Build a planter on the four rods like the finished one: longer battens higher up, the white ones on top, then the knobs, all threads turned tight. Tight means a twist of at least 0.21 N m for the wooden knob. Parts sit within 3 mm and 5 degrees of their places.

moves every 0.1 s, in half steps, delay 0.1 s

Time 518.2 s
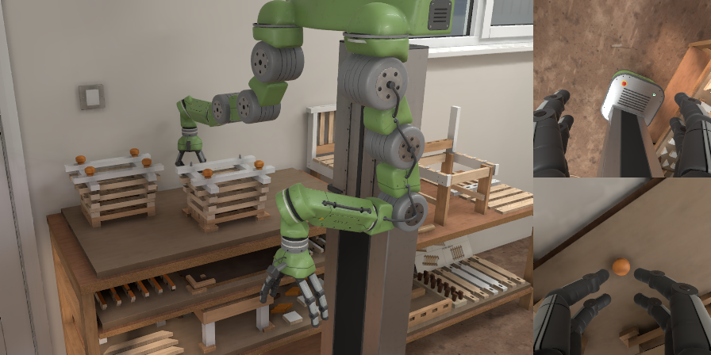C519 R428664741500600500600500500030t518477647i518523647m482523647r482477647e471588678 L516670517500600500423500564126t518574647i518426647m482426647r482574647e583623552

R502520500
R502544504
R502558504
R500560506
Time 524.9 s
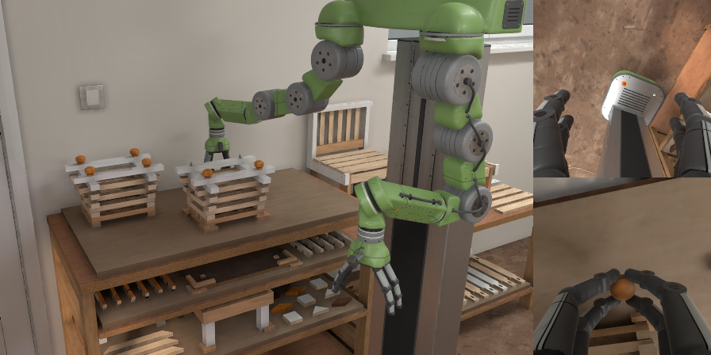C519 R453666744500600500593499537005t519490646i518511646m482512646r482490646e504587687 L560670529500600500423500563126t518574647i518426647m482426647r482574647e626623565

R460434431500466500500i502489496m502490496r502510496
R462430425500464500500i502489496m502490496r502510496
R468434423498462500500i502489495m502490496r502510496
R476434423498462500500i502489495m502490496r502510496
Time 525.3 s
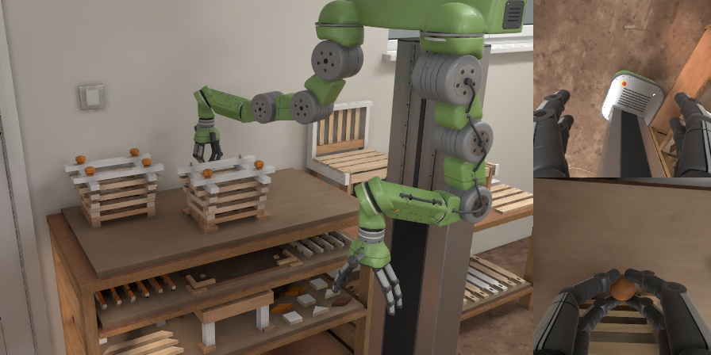C519 R445653731500600501582499557005t519490646i518511646m482512646r482490646e503587678 L560670529500600500423500563126t518574647i518426647m482426647r482574647e626623565

R486436424498462498500i502489495m502490496r502510496
R492438422498462498500i502490495m502490496r502510496
R500442420498464498500i502490496m502490496r502510496
R508450418498464500500i502489496m502490496r502510496
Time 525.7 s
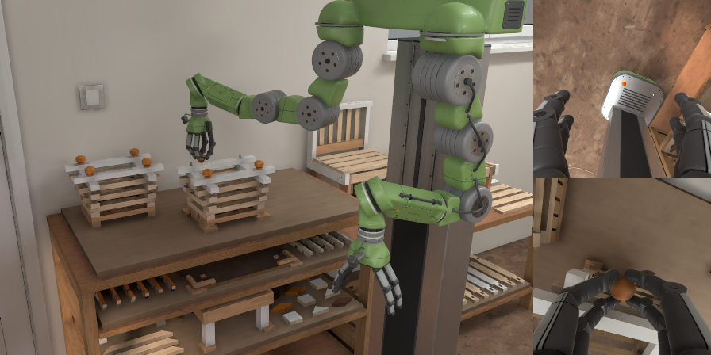C519 R441638712500600501560499580005t519490646i518511646m482512646r482490646e504585669 L560670529500600500423500563126t518574647i518426647m482426647r482574647e626623565

R514460418498462500500i502489496m502490496r502510496
R522472417500462498500i502489495m502490496r502510496
R526484425500466498500i502489495m502490496r502510496
R524492441498474498500i502489495m502490496r502510496
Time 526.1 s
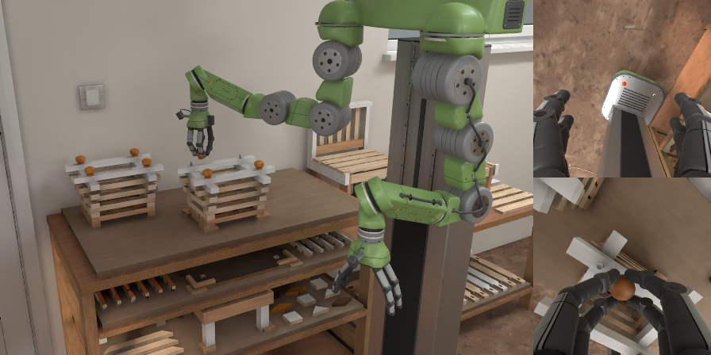C519 R444630694499600501536499593005t519490646i518511646m482512646r482490646e510583659 L560670529500600500423500563126t518574647i518426647m482426647r482574647e626623565

R519496459498482498500i502490496m502490496r502510496
R509498480498490498500i502490496m502490496r502510496
Ri502490496m502490496r502510496
Ri502489496m502490496r503510496
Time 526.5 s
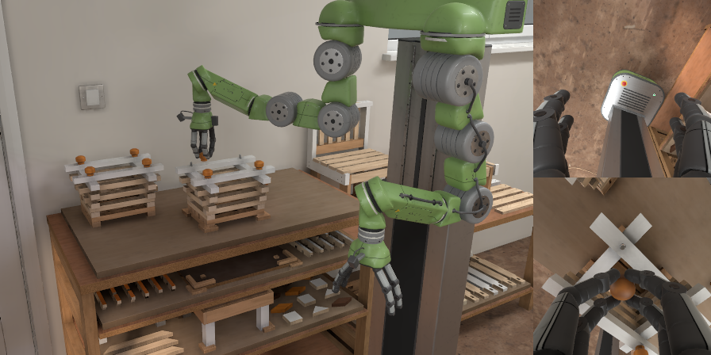C519 R447630687500600501525499597005t519490646i518511646m482512646r482490646e515583653 L560670529500600500423500563126t518574647i518426647m482426647r482574647e626623565

Ri503489495m503490496r503510495
Ri503489495m503490496r503510495
Ri503489495m503490496r503510496
R506498500i503489495m503490496r503510496
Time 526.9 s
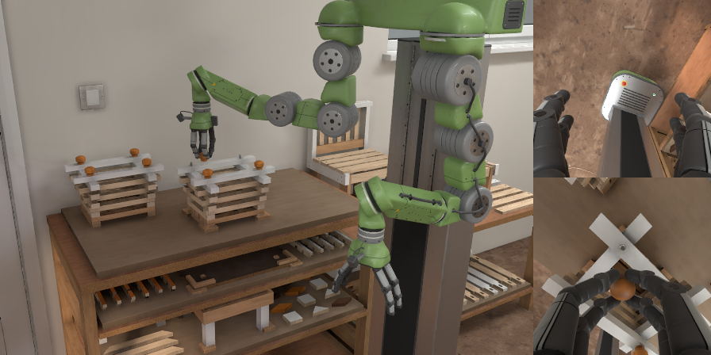C519 R447630687500600500525500597005t519490646i518511646m482512646r482490646e514583654 L560670529500600500423500563126t518574647i518426647m482426647r482574647e626623565

Ri503489495m503490496r503510496
Ri503490495m503490496r503510496
Ri503490495m503490496r503510496
Ri503490496m503490496r503510496
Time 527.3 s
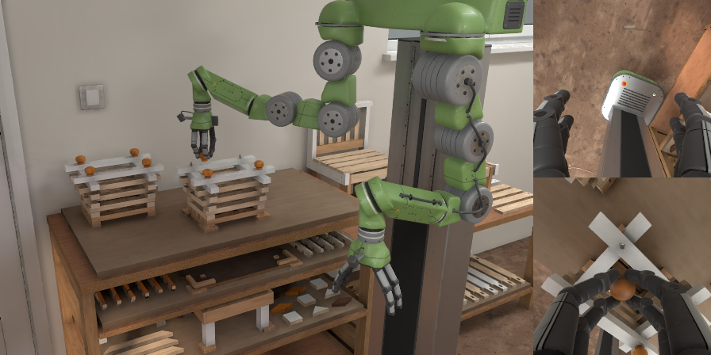C519 R447630687500600500525500597005t519490646i518511645m482512646r482490646e515583654 L560670529500600500423500563126t518574647i518426647m482426647r482574647e626623565

R502498500i503489496m503490496r503510496
R486498504i503489496m503490496r503510496
R466500509i503489496m503490496r503510496
R454500511i503489495m503490496r503510496
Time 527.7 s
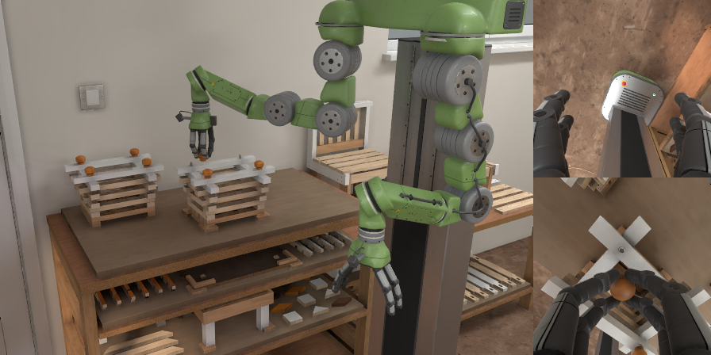C519 R445630688500600500525500597005t519490646i518511646m482512646r482490646e513583654 L560670529500600500423500563126t518574647i518426647m482426647r482574647e626623565

R452500511i503489495m503490496r503510496
R464498509i503489495m503490496r503510496
R482498505i503490496m503490496r503510496
R496502500i503490496m503490496r503510496
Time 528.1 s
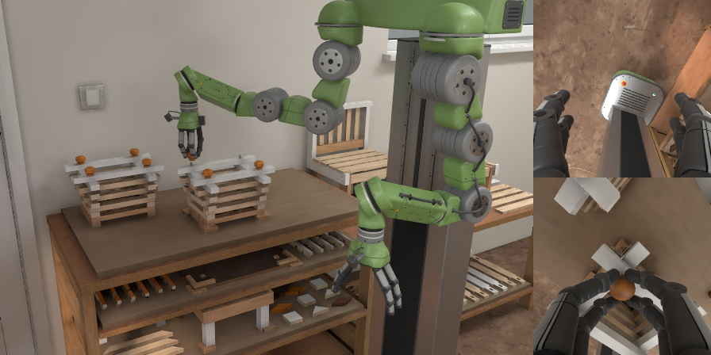C519 R436630691501600500525500597005t519490646i518511646m482512646r482490646e504581658 L560670529500600500423500563126t518574647i518426647m482426647r482574647e626623565

R502508498i503490496m503490496r503510496
R504510498i503490495m503490496r503510496
R502510500500500502500i503489495m503490496r503510496
R502510500i503489495m503490496r503510496
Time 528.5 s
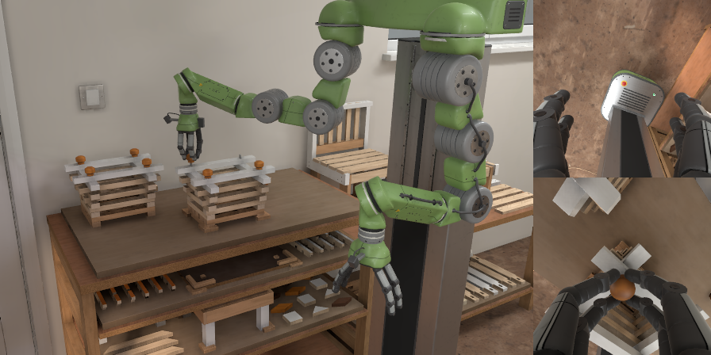C519 R435632690500600500525500597005t519490646i518511646m482512646r482490646e504582658 L560670529500600500423500563126t518574647i518426647m482426647r482574647e626623565

R502510500i503490496m503490496r503510496
R502506500i503490496m503490496r503510496
Ri503490496m503490496r503510496
Ri503490496m503490496r503510496
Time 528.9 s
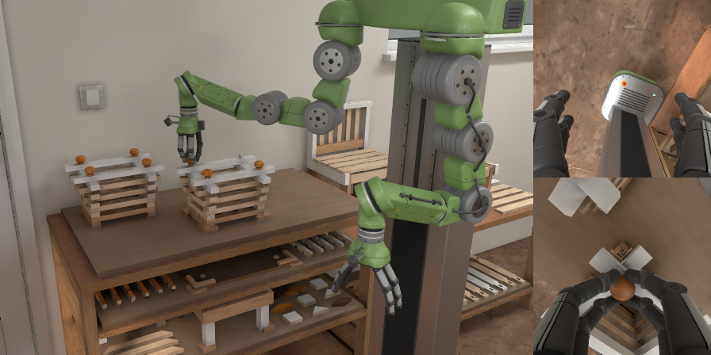C519 R435634691500600500525500597005t519490646i518511645m482512646r482490646e504583658 L560670529500600500423500563126t518574647i518426647m482426647r482574647e626623565

Ri503490496m503490496r503510496
R502498498500502500500t499509496i503489495m503488495r503511495
R502498498502528500500t498511495i503485494m503485494r503514494
R502498498502560500500i503485493m503485493r503514493
R502498500500584500500i503485493m503485493r503514494
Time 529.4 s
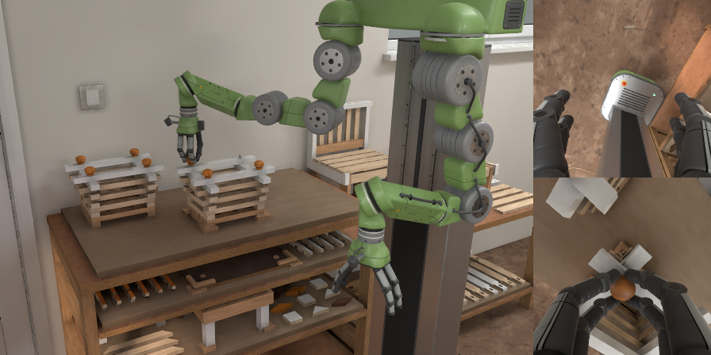C519 R435634691500600500533500594004t519491646i518511645m482512646r482490646e504584658 L560670529500600500423500563126t518574647i518426647m482426647r482574647e626623565

R502498500500598502500i503485493m503485493r503514494
R502498498500604502500i503485493m503485493r503514494
R502498498500606500500i503486493m503485493r503514494
R502498498500608500500i503485493m503485493r503513494
